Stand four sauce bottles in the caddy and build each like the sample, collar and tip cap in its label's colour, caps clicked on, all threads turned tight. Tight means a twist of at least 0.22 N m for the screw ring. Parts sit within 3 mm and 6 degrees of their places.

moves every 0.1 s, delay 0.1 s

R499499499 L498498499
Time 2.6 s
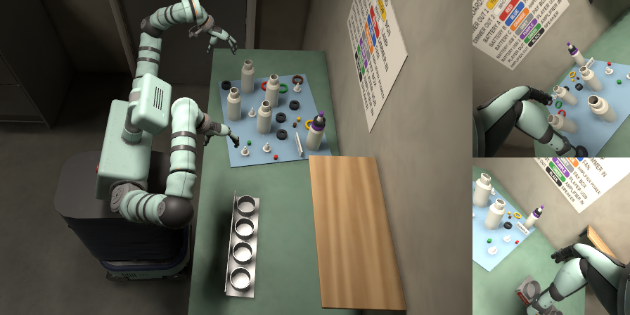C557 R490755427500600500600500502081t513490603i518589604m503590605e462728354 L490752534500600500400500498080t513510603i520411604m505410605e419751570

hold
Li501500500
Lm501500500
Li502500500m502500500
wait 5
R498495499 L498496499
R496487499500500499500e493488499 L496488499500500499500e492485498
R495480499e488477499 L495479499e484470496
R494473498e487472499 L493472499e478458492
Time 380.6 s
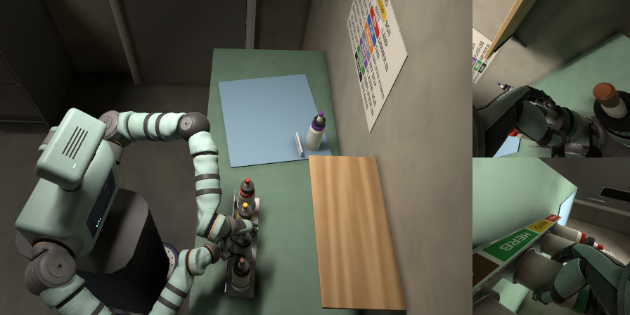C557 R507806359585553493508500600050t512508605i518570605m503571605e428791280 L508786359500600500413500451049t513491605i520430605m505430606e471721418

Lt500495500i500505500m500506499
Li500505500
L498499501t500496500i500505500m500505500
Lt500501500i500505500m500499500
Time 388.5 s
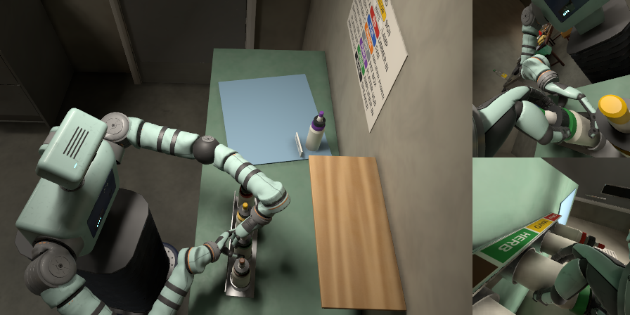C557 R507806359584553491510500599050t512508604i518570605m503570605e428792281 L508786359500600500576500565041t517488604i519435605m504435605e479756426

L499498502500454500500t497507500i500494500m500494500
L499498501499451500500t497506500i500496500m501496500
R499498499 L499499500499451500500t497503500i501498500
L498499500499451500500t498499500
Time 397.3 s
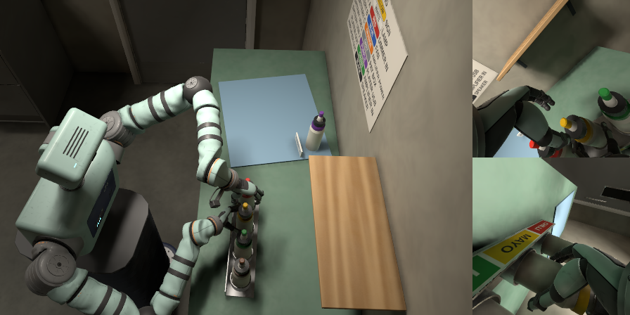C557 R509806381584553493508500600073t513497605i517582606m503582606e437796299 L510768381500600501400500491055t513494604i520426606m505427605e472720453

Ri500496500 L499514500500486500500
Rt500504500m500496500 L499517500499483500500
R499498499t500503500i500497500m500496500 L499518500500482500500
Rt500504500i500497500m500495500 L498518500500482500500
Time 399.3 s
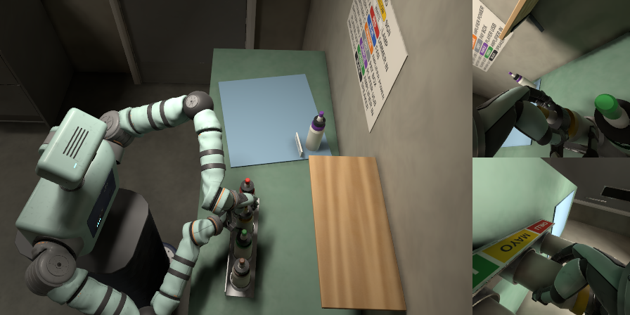C557 R509806381584553493508500600050t513507605i517570605m503570605e437795299 L510784381500600500419500442041t512487605i520434606m505435606e473719437

Lt500501500i500505500m501500500
L499499500500504500500i500506500
L499499500500522500500t501491499i500504499m500505499
L498499500500542500500t502480496i499507498m500510497
L498499502500550500500t502473493i499510497m499512496
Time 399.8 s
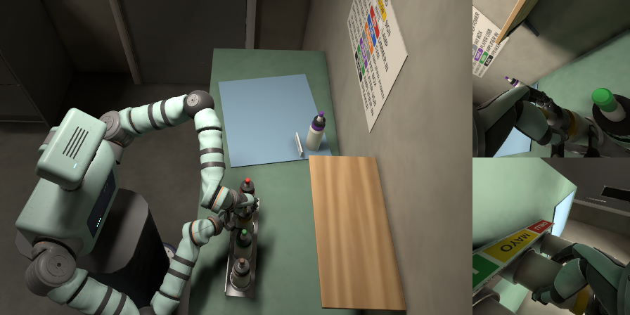C557 R509806381584553493508500600050t513507605i517570605m503570605e437795299 L510785380500600500404500472038t513486604i520436605m505436605e475724446

L499499502500552500500t501474493i499512497m499512496
L499499501499553500500t500474493i499513498m500514496
L499498500499552500500
L499498500499552500500
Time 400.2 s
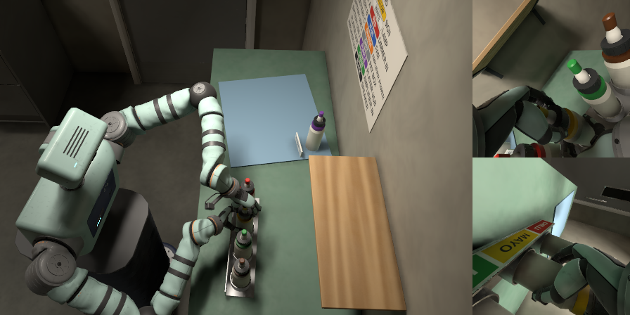C557 R509806381584553493508500600050t513507605i517570605m503570605e437795299 L509785381499600501408499540036t514485604i520437605m505436605e474737465

L500499500499553500500
L500499500499553500500
L500499500499552500500
L500499499499552500500
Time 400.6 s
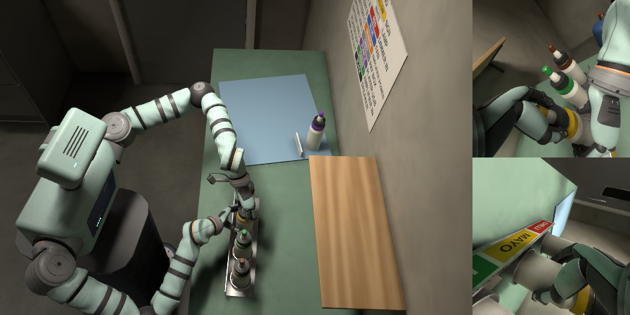C557 R509806381584553493508500600050t513507605i517570605m503570605e437795299 L510785381500600501465499594036t513485604i520437605m506436605e474746469

L499498499499552500500
L498499499499553500500
L498499498500549500500
L498498498500531500500
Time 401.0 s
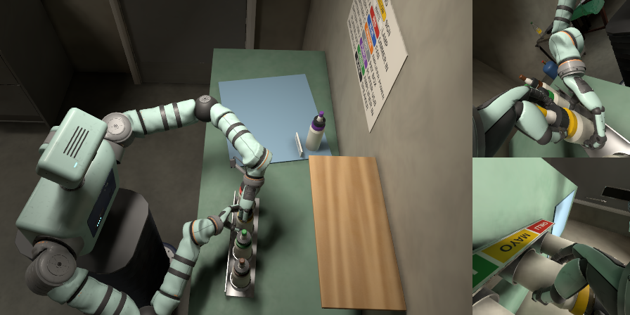C557 R509806381584553493509500600050t513507605i517570605m503570605e437795299 L510785381500600500542500591036t513485604i520437605m506436605e478752455

hold
hold
Lt500477495i499511498m499512497
Lt499486497i499507499m499508498
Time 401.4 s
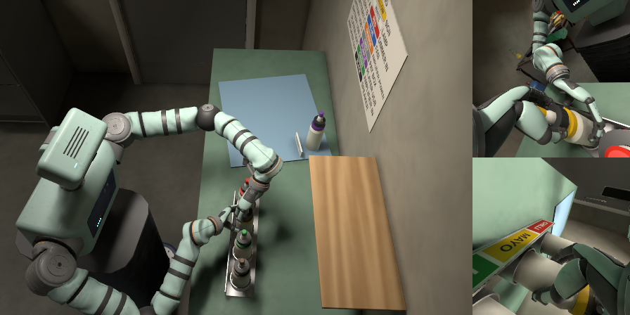C557 R509806381584553493509500600050t513507605i517570605m503569605e437795299 L510785381500600500557500582036t513485604i520437605m506436605e479752453

L499498499t500495500i500502500m500503500
L499498499500500501500t500501500i500499500m501500500
Li500499500m501499500
L499499499500497500500t500501500i500498500m500498500
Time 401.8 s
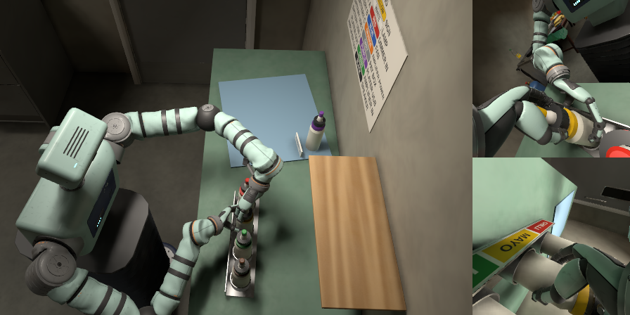C557 R509806381584553493508500600050t513507605i517570605m503570605e437795299 L510785381500600500557500582040t513488605i520436606m506435606e479752452

L499499500500478500500t500501500i500498500m500497500
L499499500500458500500t500505500i500495500m500495500
L498498501500451500500i500495500
L498498501499449499500t500502500i500497500m499498500
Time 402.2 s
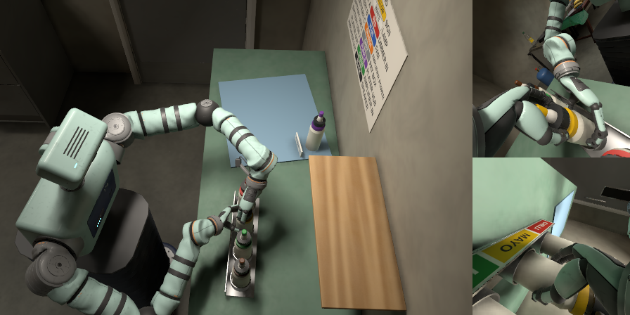C557 R509806381584553493508500600050t513507605i517570605m503570605e437795299 L510785380499600501518499598047t513491605i520432606m506431606e476750464

L498498500499448499500
L498498499499449500500
L498498498500449500500
L498498499500449500500t499500500
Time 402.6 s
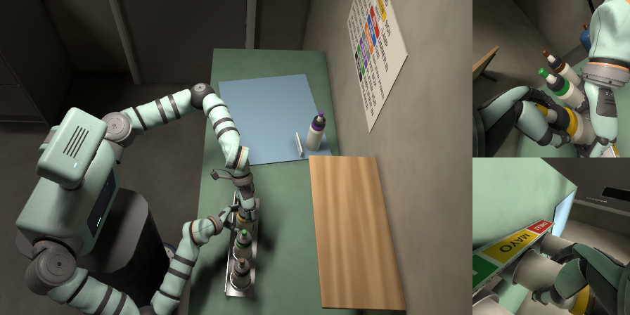C557 R509806381584553493508500600050t513507605i517570605m503570605e437795299 L510785381499600501443499582049t513492605i520430606m505430606e473740469

L499498499500449499500
L499498499500448499500
L499498499501448499500
L499498499502449499500
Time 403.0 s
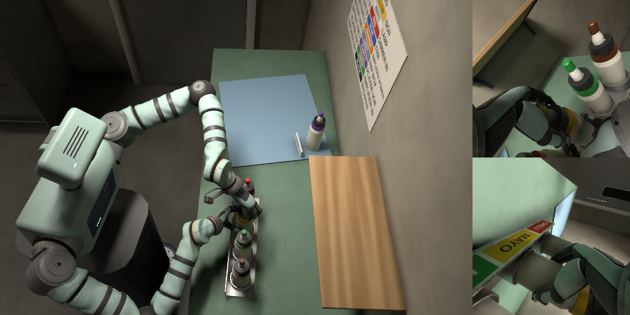C557 R509806381584553493508500600050t513507605i517570605m503570605e437795299 L510785381499600499400499508049t512492605i520430606m505430606e475730456

L499498499502449499500
L499497500501452499500
L498497500501470499500
L498497500
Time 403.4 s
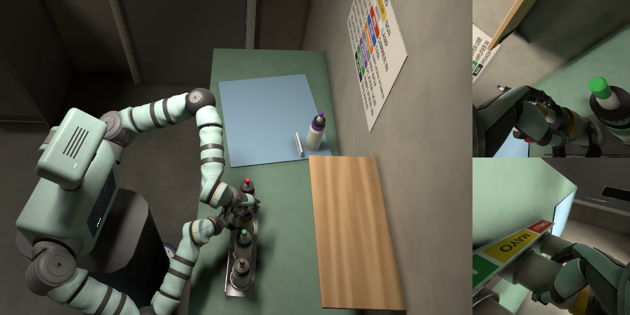C557 R509806381584553493508500600050t513507605i517570605m503570605e437795299 L510785380500600499414499449049t512492605i520430606m505430606e474720439

L499498501501498500500
hold
hold
Lt500497500i500502500m500504500
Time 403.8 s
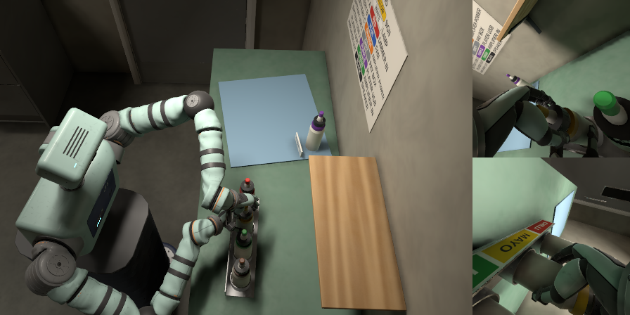C557 R509806381584553493508500600050t513507605i517570605m503570605e437795299 L510785380500600500417500445049t512492605i520430606m505430606e474720438

Lt500495500i500504500m500506500
Li500504500
Lt500495500i500505500m500506499
Lt500496500i500505500m500501499
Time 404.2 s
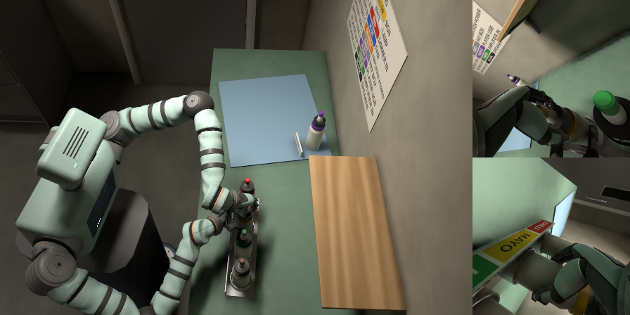C557 R509806381584553493508500600050t513507605i517570605m503570605e437795299 L510785380500600500416500445041t513488605i520434606m505435606e474720438

Rt501536491i500477496 L498499500500504501500t500501500i500506500
L498499500500522501500t500496499i499503499m500503499
L499499500500542500500t501485497i499507498m500509498
L499500501499551500500t502475495i499511498m500512497
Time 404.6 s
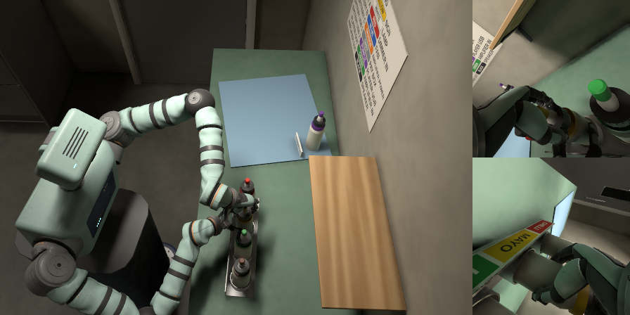C557 R509806381584553493508500600050t513507605i518570605m503570605e437795299 L510785380499600501403499476038t513487604i520437605m505436605e475725447

L499499501499552500500t502473493i499513497m500513496
L499499501499552500500t501474493m500514496
L499499500499552500500i498513497
L499499500499552500500
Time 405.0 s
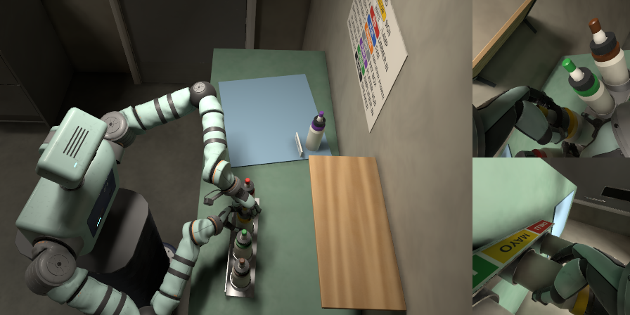C557 R509806381584553493508500600050t513507605i518570605m503570605e437795299 L510785381499600501415499552036t513486604i520437605m506436605e474737465

L499499500499553500500m499514496
L500499500499552500500
L500499499499552501500
L499499498499552501500
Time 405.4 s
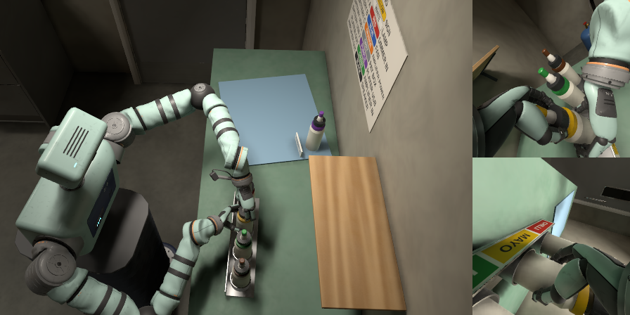C557 R509806382584553493508500600050t512507605i518570605m503570605e437795299 L510785381500600502488498599036t513486604i520437605m505437605e474747468

L499499498499552501500
L498499499499553501500
L498499498499549501500
L498498498500530500500
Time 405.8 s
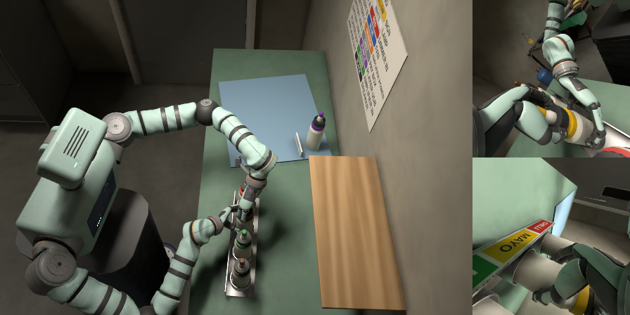C557 R509806381584553493509500600050t512507605i518570605m503570605e437795299 L510785381500600500553500585036t513486604i520437605m505437605e479752454

Rt503536491 L498498498500511500500
hold
hold
Lt500480496i500510498m500510497
